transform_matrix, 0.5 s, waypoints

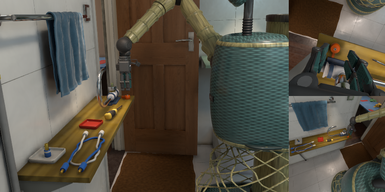R 597 -318 76, 1 0 -100, 17 99 0, 51. Base. Camera 573 1246 457, -5 -96 -27, -100 6 -4
matrix: -0.986 0.167 0.005 0.597 0.167 0.986 0.001 -0.318 -0.005 0.002 -1.000 0.076; gripper: 0.051
base: 0.000 0.000 0.000

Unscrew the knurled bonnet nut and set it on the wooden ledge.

matrix: -0.713 0.701 0.006 0.620 0.701 0.713 -0.002 -0.302 -0.006 0.003 -1.000 0.133; gripper: 0.057
